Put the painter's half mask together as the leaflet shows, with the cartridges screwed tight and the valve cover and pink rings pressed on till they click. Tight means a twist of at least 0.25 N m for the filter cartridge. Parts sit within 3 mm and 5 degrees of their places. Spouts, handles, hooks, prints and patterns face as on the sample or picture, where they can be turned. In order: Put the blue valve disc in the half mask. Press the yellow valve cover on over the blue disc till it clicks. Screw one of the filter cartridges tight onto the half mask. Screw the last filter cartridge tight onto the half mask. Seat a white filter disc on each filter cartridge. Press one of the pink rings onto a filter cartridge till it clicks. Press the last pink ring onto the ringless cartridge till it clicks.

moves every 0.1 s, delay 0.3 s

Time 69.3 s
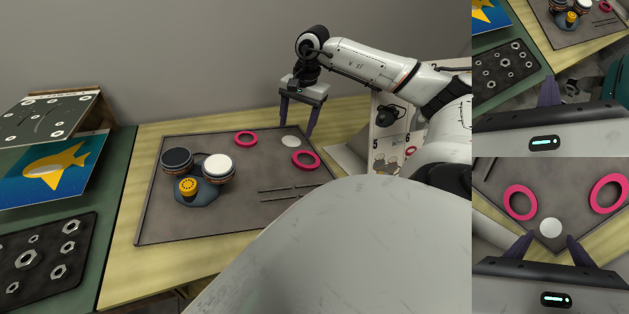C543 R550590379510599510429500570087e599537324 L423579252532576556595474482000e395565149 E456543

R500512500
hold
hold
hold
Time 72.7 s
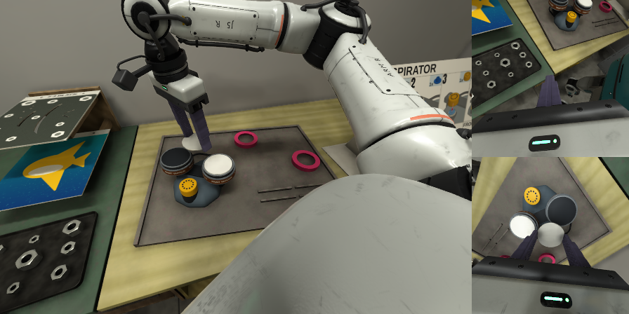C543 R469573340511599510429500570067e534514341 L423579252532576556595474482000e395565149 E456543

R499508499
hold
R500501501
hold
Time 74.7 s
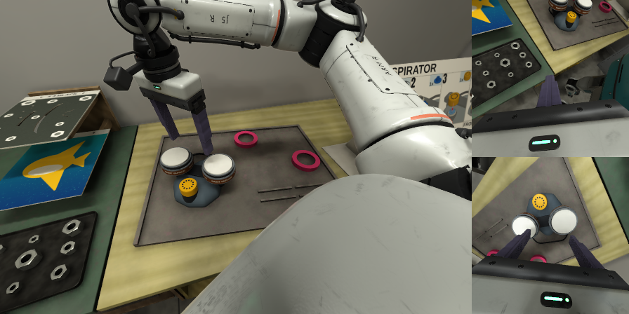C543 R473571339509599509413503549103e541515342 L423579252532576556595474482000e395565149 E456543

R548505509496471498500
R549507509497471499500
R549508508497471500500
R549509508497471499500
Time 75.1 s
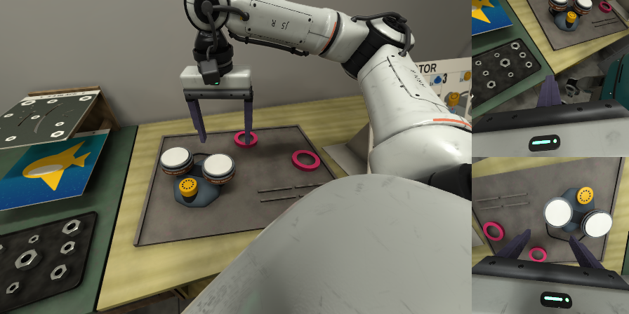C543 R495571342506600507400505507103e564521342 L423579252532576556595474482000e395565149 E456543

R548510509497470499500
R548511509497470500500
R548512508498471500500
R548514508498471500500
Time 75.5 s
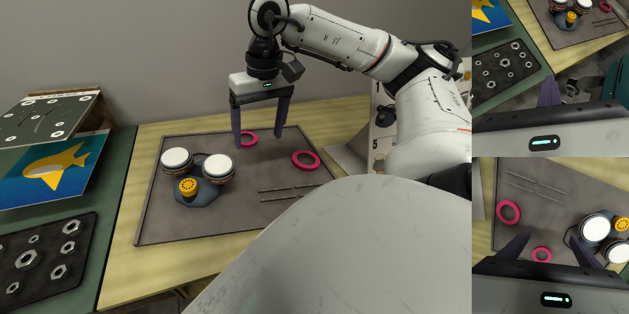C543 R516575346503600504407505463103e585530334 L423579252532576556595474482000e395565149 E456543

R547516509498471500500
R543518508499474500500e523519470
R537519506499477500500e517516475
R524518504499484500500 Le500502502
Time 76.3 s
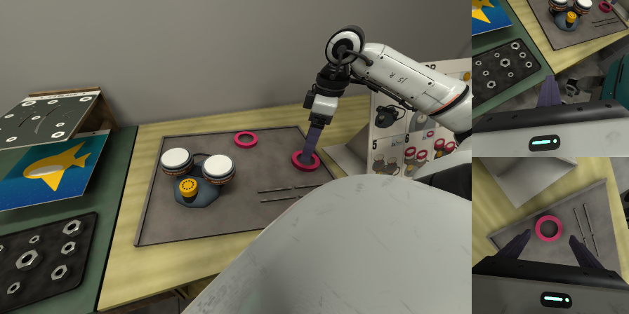C543 R554589352499600500460500408103e611545309 L423579252532576556595474482000e395565149 E456543

hold
hold
hold
R499505500
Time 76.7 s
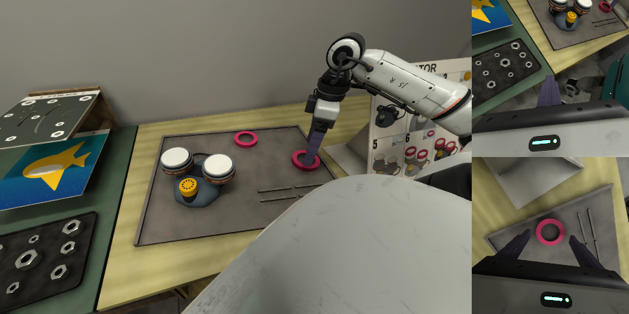C543 R554590352500600500462500407103e611545309 L423579252532576556595474482000e395565149 E456543

R499512500
R500518500
R501521500
R500517500
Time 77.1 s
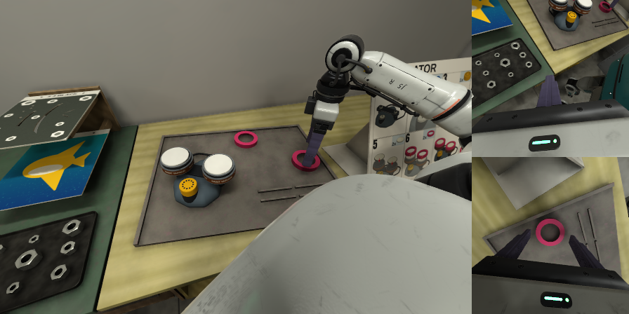C543 R554592352500600500462500407103e611545308 L423579252532576556595474482000e395565149 E456543

R500510500
R500505500
hold
hold
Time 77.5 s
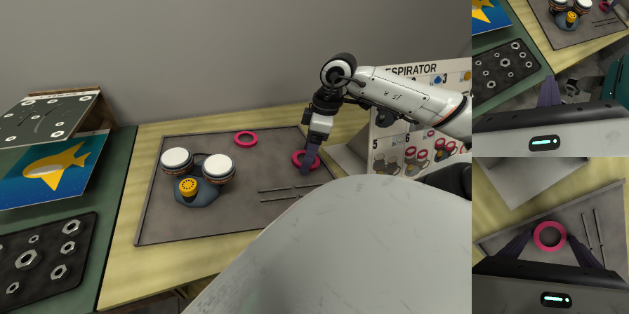C543 R554600352500600500462500408103e612545307 L423579252532576556595474482000e395565149 E456543

hold
R500499500500500500460
R500499500500500500460
R500500500500500500460
hold
R500500500500500500460
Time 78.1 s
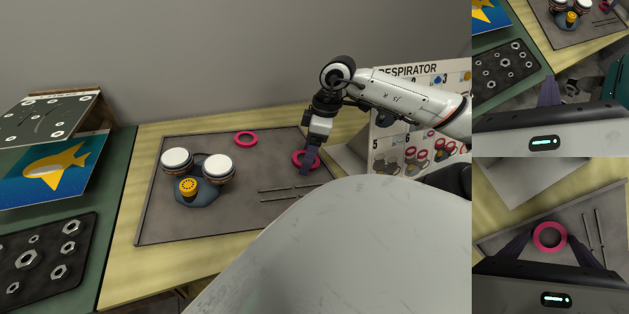C543 R554601352500600500462500408103e612545306 L423579252532576556595474482000e395565149 E456543

R500500500500500500490
R500500500500500500490
R500500500500500500490
R499497500
R497490499
R489483496
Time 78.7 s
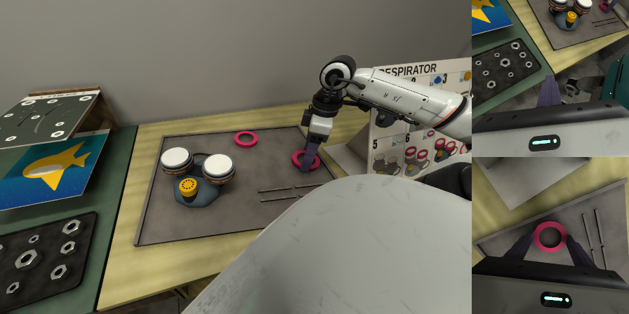C543 R554600352500600500462500408084e612545306 L423579252532576556595474482000e395565149 E456543

R478478492
R467476488
R461476486
R459477485
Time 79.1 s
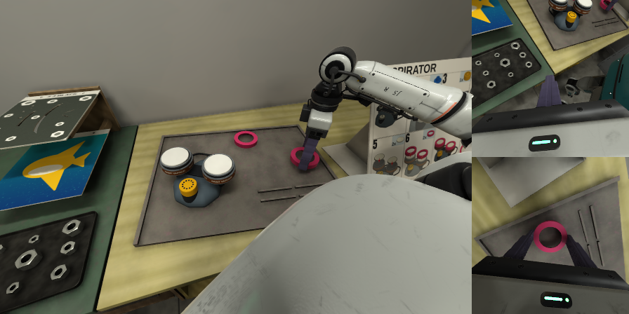C543 R551595351500600500462500408084e611544308 L423579252532576556595474482000e395565149 E456543

R458479485
R457480484
R456481484
R456482484e465480525
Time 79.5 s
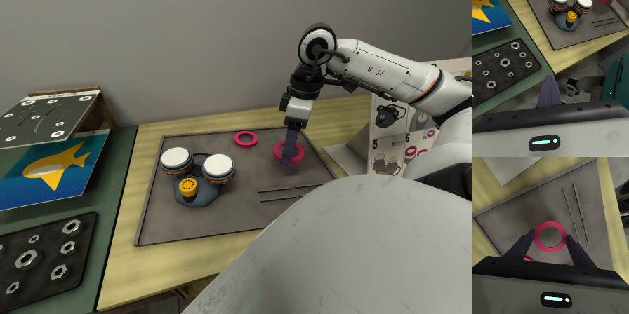C543 R534585345501600500462501408084e603539320 L423579252532576556595474482000e395565149 E456543

R456483484e463478522
R455485484500500501500e461477519
R455487484
R456490485
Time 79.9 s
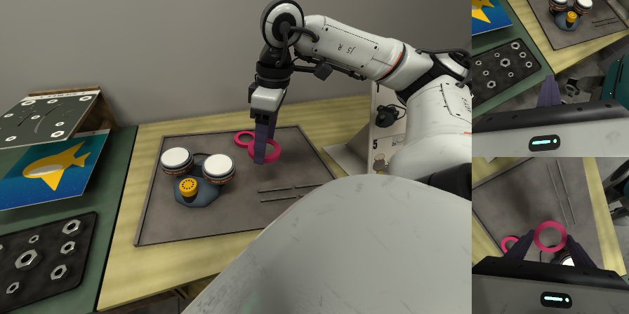C543 R515576338501600500462501408084e588531332 L423579252532576556595474482000e395565149 E456543

R458496485
R467502488
R481507493
R492508497
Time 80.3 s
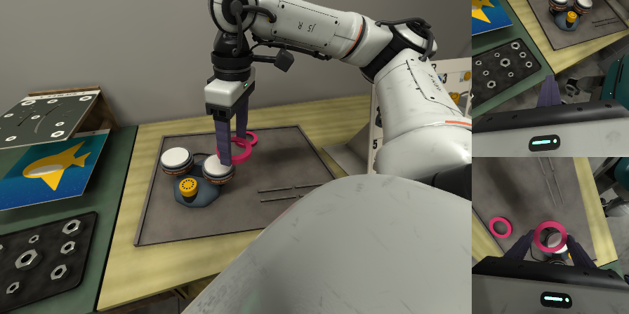C543 R495571331501600500462501408084e570522340 L423579252532576556595474482000e395565149 E456543

R498506500
R500502500500500501500
hold
hold
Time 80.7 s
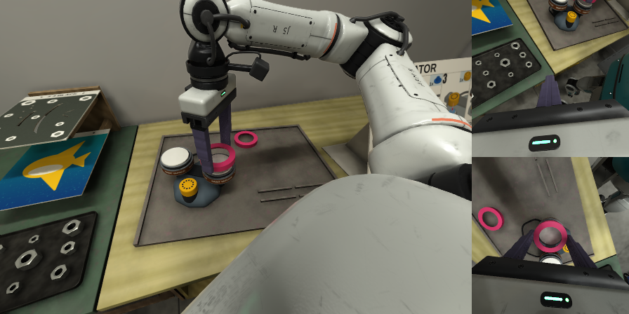C543 R488574329500600500462500408084e560520342 L423579252532576556595474482000e395565149 E456543

R500500501
hold
R500503500
R501507499
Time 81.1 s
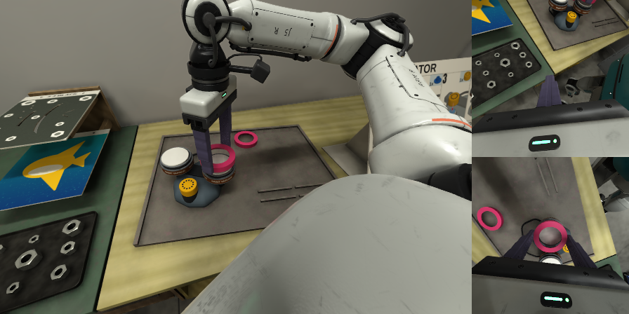C543 R488574329499600500462500408084e561520342 L423579252532576556595474482000e395565149 E456543

R501509500
R500508500
R500507500
R500506500
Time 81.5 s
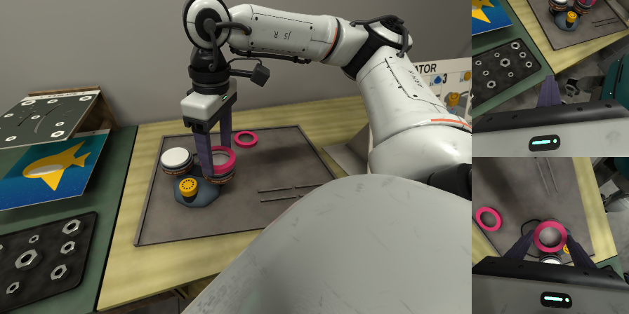C543 R488576329500600500462500408084e561521342 L423579252532576556595474482000e395565149 E456543

R500506500
R500506500
R500504500
R500503500
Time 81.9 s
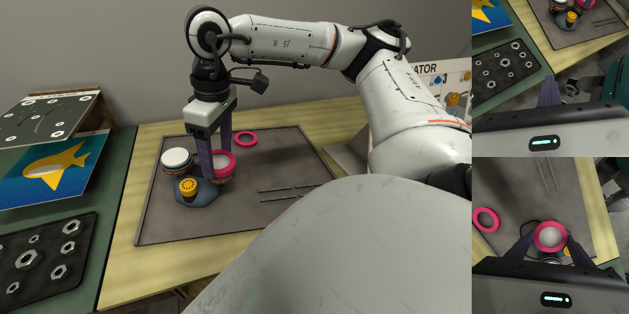C543 R488579329500600500462500408084e561522343 L423579252532576556595474482000e395565149 E456543

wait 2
R500509500
R500515500
R500520500
R500523500
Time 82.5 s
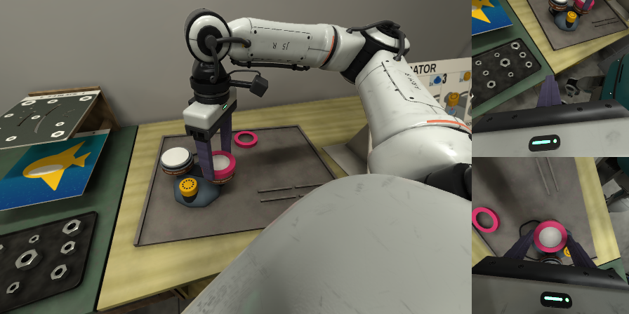C543 R488580329500600500462500408084e561523343 L423579252532576556595474482000e395565149 E456543

R500523500
R500519500
R501507500
R501497500
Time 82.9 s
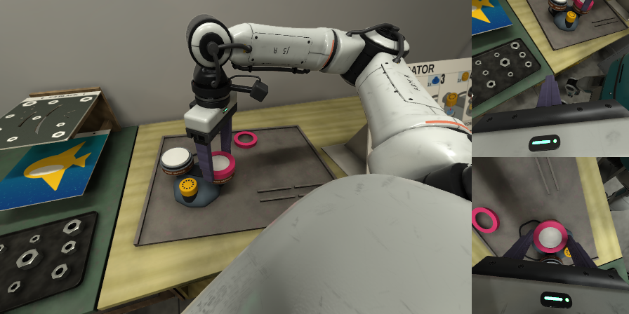C543 R487582329498600501461500408084e561524343 L423579252532576556595474482000e394565150 E456543

R501495500
hold
R499497499
hold
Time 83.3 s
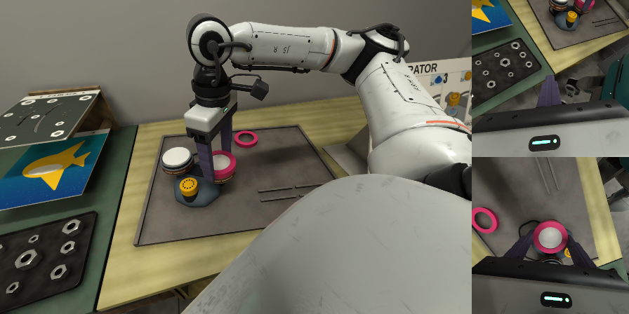C543 R488581329500600500462500408084e561523343 L423579252532576556595474482000e395565149 E456543

hold
R500499500500500500519
R500500500
hold
hold
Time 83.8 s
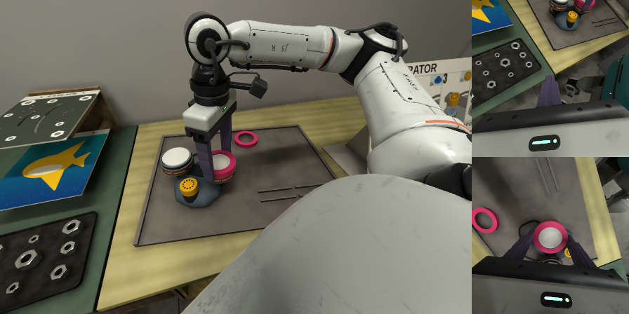C543 R488581328500600500462500408084e561523343 L423579252532576556595474482000e395565149 E456543

hold
R500498501
R500491500e501494499
R501483501500499500500e501491498
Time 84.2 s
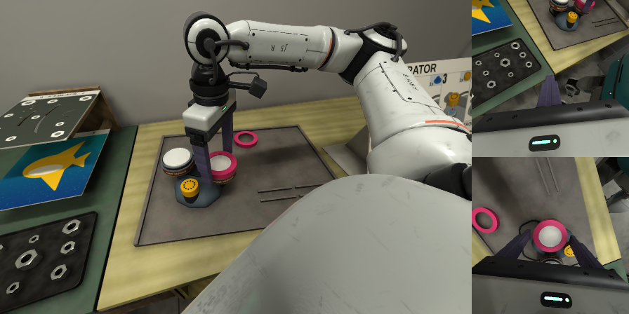C543 R488581329501600500462500408103e561523343 L423579252532576556595474482000e395565149 E456543

R504479508500493500500e503494498
R506479516500486500500e506497498
R510487526500478500500e510501498
R513496532500472500500
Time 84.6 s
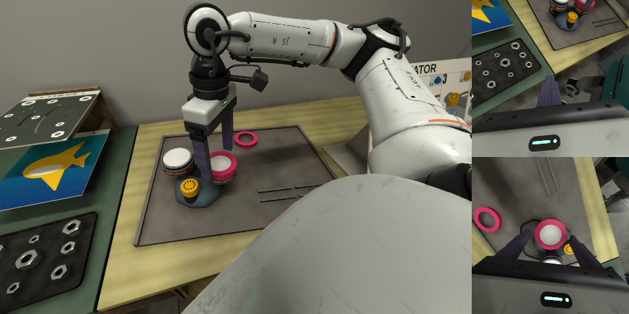C543 R488576329500600500464500407103e561521342 L423579252532576556595474482000e395565149 E456543

R514504535500470500500
R513508536500469500500
R513510535500469500500
R514511535501469500500
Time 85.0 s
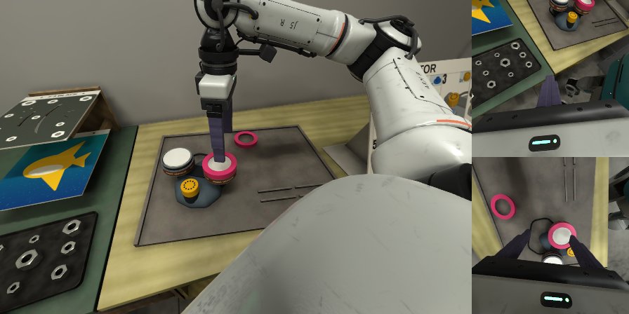C543 R492571339500600500493500400103e565522342 L423579252532576556595474482000e395565149 E456543

R514513536501469500500
R513514536501469499500
R513516535501469500500
R513518534500469500500
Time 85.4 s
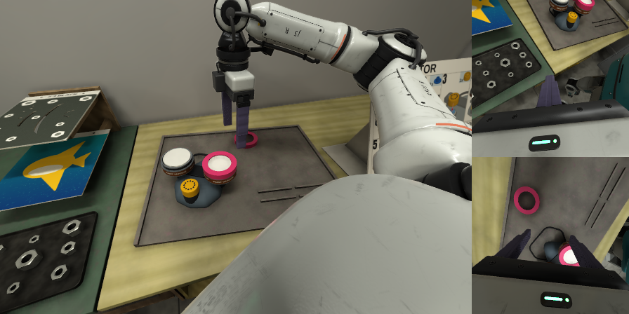C543 R498575355499600499538500408103e570526341 L423579252532576556595474482000e395565149 E456543

R513519533500470500500e501503500
R511519531501473500500
R508517522501480500500
R505514513501488500500
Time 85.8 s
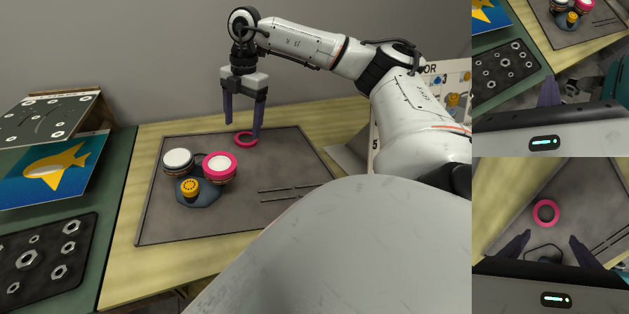C543 R505583372500600499579499439103e571530341 L423579252532576556595474482000e395565149 E456543

R502508506501495500500
R501503502
R500501500
hold
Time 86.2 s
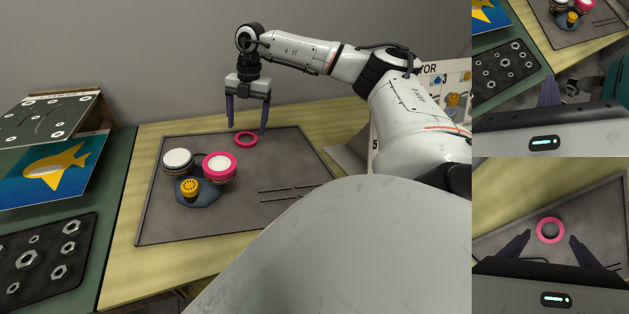C543 R508589380500600499592500461103e571531341 L423579252532576556595474482000e395565149 E456543

hold
hold
R500506500
R500512500500499500500
R500518499
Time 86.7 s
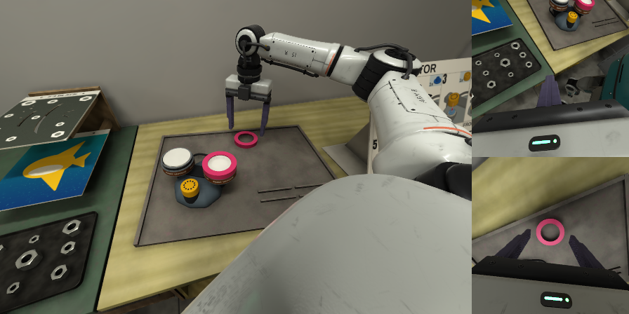C543 R508590381500600500592500461103e571532341 L423579252532576556595474482000e395565149 E456543

R500521499
R500518500
R500511501
hold
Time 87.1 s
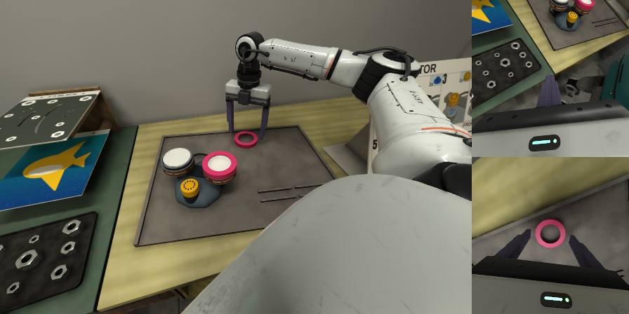C543 R508595380500600500593500462103e572533341 L423579252532576556595474482000e395565149 E456543

R500501500
R500500500
hold
R500500500500500500460
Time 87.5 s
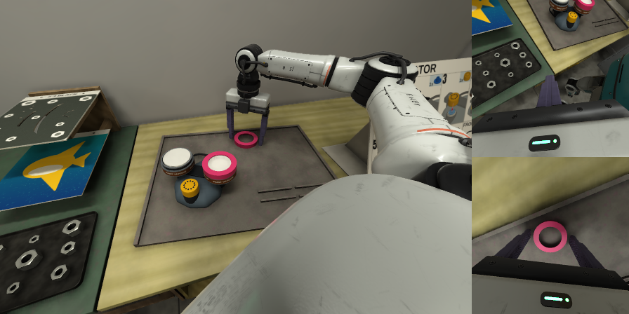C543 R508601380500600500593500462103e572535341 L423579252532576556595474482000e395565149 E456543

R500500500500500500460
R500500500500500500460
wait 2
R500500500500500500460
R500500500500500500490
R500500500500500500490
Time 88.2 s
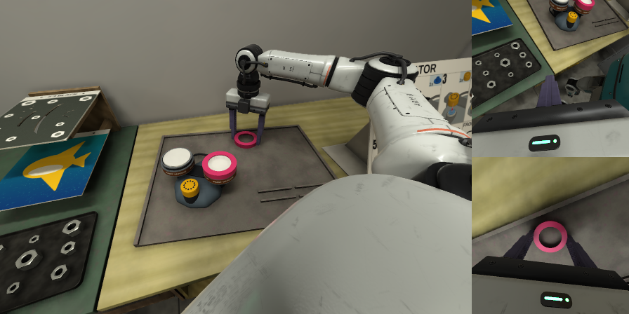C543 R508601380500600500593500462083e572535341 L423579252532576556595474482000e395565149 E456543

R500498500500500500490
R500491500
R498482499
R491472492500499500500
R482466483500497500500
R473468474500495499500
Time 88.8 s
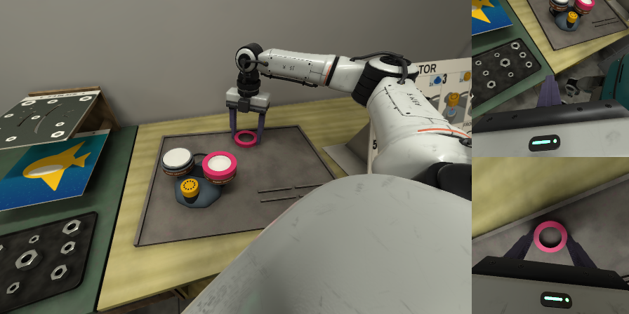C543 R508598380500600500593500462083e572534341 L423579252532576556595474482000e395565149 E456543

R467474468500495499500e481487504
R464479465500495500500e478486504
R463481464499494500500
R463484464499494500500
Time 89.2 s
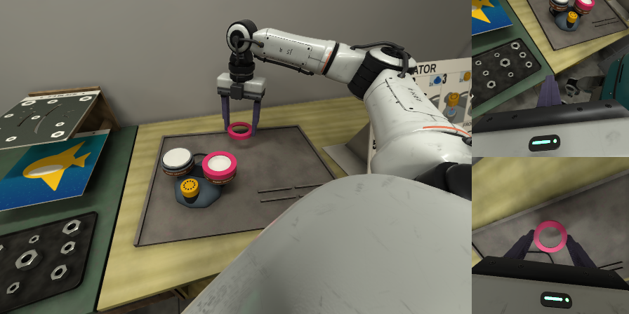C543 R501586374500600500594500466083e568531342 L423579252532576556595474482000e395565149 E456543

R462486464500494501500
R461488463500494501500
R462490463499494500500
R463493464499494500500e465488497
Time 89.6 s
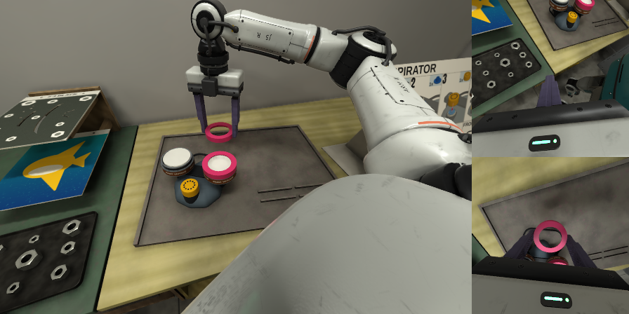C543 R485577358501600500597499474083e557525344 L423579252532576556595474482000e395565149 E456543

R466496468500494501500
R475501476500496501500
R485505486
R493505494499499500500
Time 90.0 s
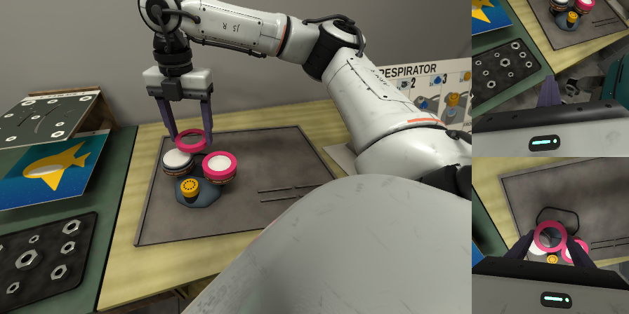C543 R468573342501600500599499483083e541521344 L423579252532576556595474482000e395565149 E456543

R498503499
hold
hold
hold
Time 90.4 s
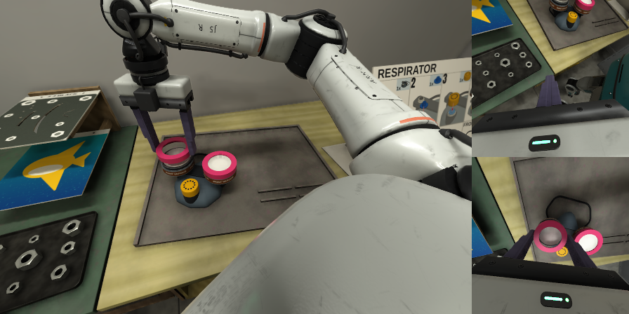C543 R460574335500600500599500487083e534520343 L423579252532576556595474482000e395565149 E456543

R501505500
R501510500
R500510500500500501500
R500506500
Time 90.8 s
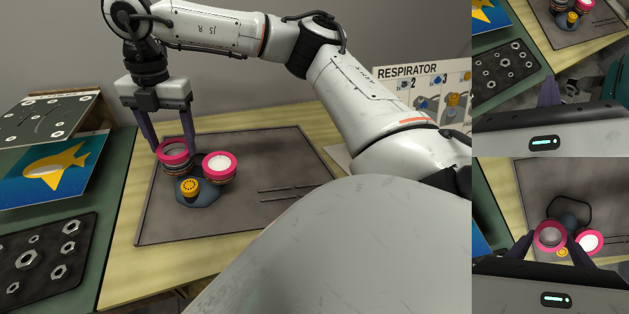C543 R460574335500600500599500487083e534520343 L423579252532576556595474482000e395565149 E456543

R500506500
R500507500
R500507500
R500505500
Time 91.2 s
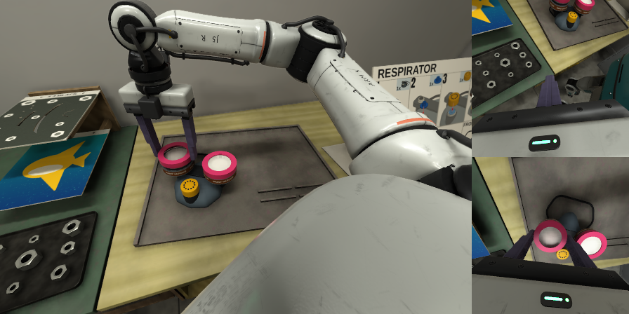C543 R460578335499600500599501487083e535522343 L423579252532576556595474482000e395565149 E456543

hold
hold
R500510500
R500516500
R501520500
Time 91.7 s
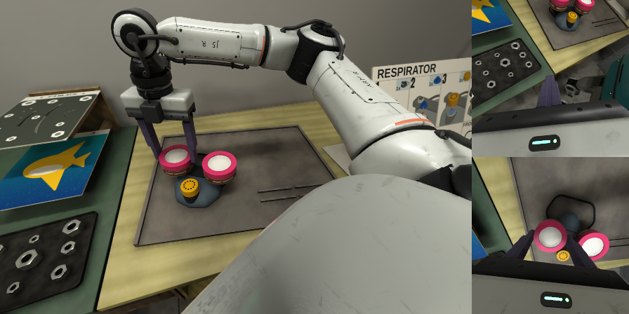C543 R460580335500600500599500487083e535523344 L423579252532576556595474482000e395565149 E456543

R501524501
R501524501
R501522501
R501513501
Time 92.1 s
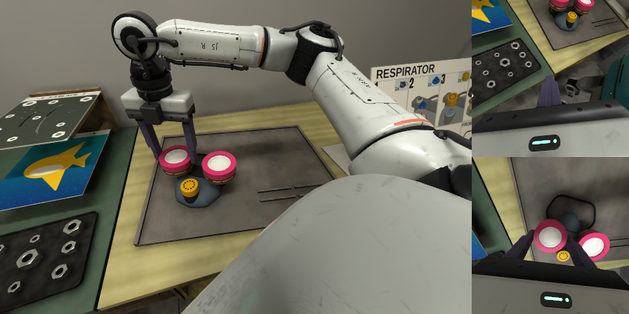C543 R460581336499600501599501487083e534523344 L423579252532576556595474482000e395565150 E456543

R501504500
R501502500
R501501500500500500500
hold
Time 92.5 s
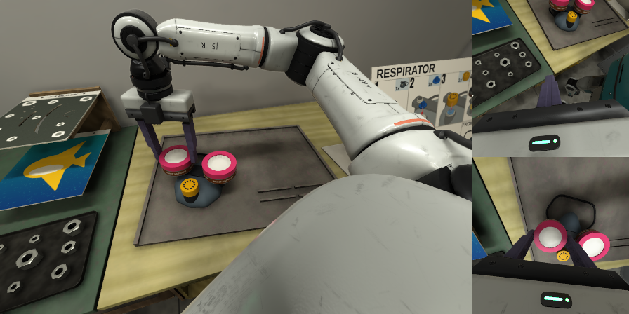C543 R460580335500600500599500487083e534523344 L423579252532576556595474482000e395565149 E456543

hold
R500501500500500500528 L500500500500500500540
hold
R500500500
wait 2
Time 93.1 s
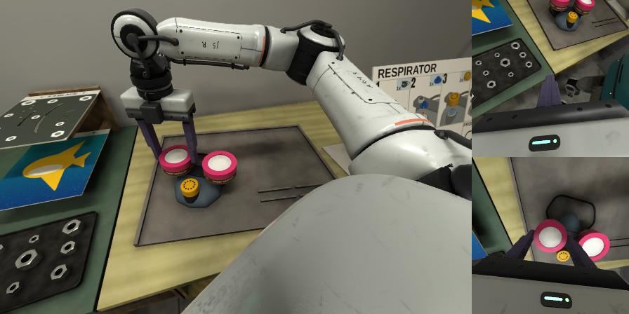C543 R460580335500600501599500487083e535523344 L423579252532576556595474482000e395565149 E456543

R500498500
R500491500
R502482500
R510474497
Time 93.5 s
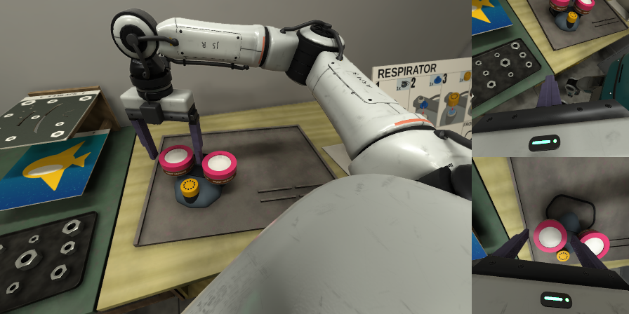C543 R460580335500600501599500487111e535523344 L423579252532576556595474482000e395565149 E456543

R521470493
R533471489
R542474486e536490499
R545478485e538493498
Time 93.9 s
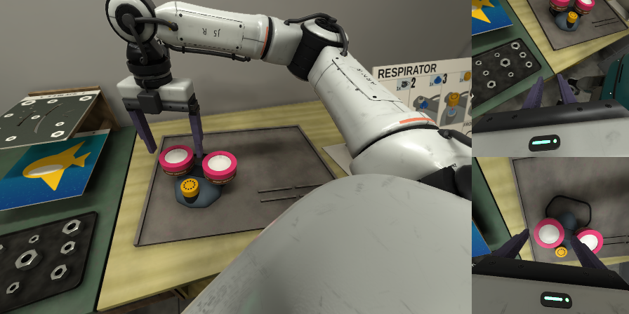C543 R462573334500600501599500487111e536520343 L423579252532576556595474482040e395565149 E456543

R542482486e536491495
R532488490e529491494
R521493493e518495496
R510497496e508498498
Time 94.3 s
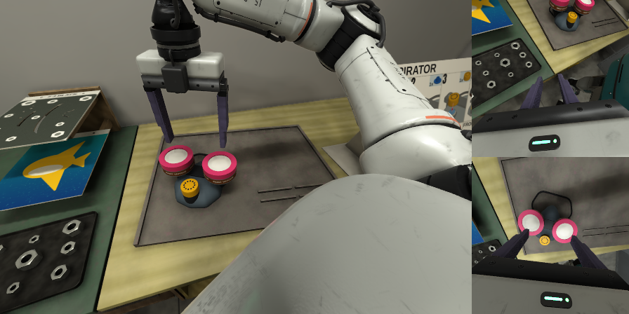C543 R479562329499600501599501487111e550516343 L423579252532576556595474482040e395565149 E456543

hold
hold
hold
hold
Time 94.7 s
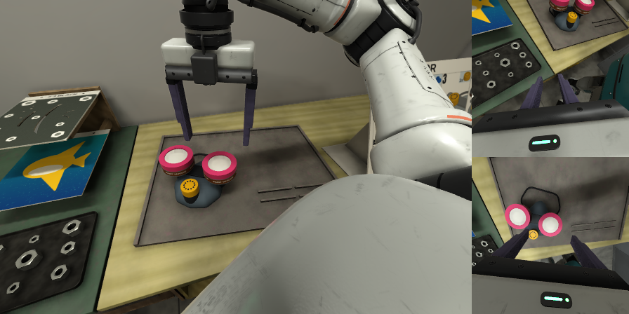C543 R489558325499600501599501487111e559514341 L423579252532576556595474482040e395565149 E456543

hold
hold
hold
hold
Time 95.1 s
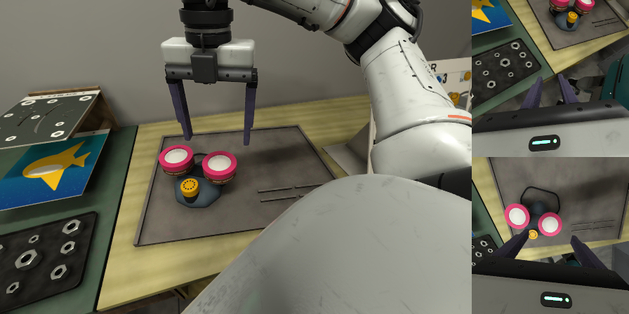C543 R489558325500600501599501487111e559514341 L423579252532576556595474482040e395565149 E456543

hold
hold
hold
hold
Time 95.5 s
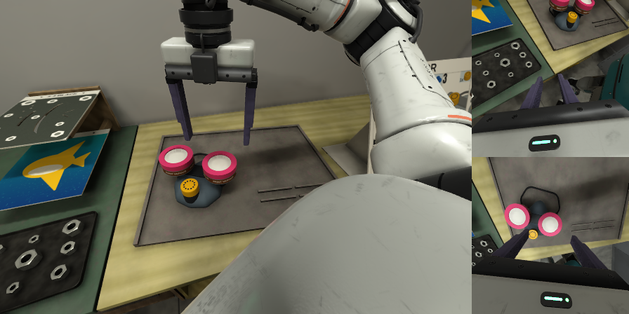C543 R489558325500600501599500487111e559514341 L423579252532576556595474482040e395565149 E456543

done
